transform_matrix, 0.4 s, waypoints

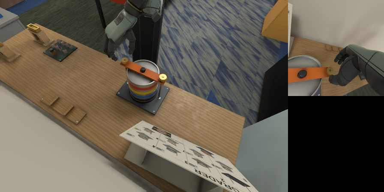R 404 -234 240, 1 0 -100, 22 -98 1, 57, tips 18 19 149, 27 94 150, 5 96 150, -16 91 146. Base. Camera 868 -249 656, -48 12 -87, 23 97 0
matrix: 0.976 0.219 0.007 0.404 0.219 -0.976 -0.004 -0.234 0.006 0.005 -1.000 0.240; gripper: 0.057; thumb: 0.018 0.019 0.149; index: 0.027 0.094 0.150; middle: 0.005 0.096 0.150; ring: -0.016 0.091 0.146
base: 0.000 0.000 0.000

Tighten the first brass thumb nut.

matrix: 0.868 0.496 0.004 0.379 0.496 -0.868 0.001 -0.264 0.004 0.002 -1.000 0.248; gripper: 0.071; thumb: 0.019 0.012 0.149; index: 0.027 0.101 0.150; middle: 0.005 0.102 0.150; ring: -0.016 0.101 0.146
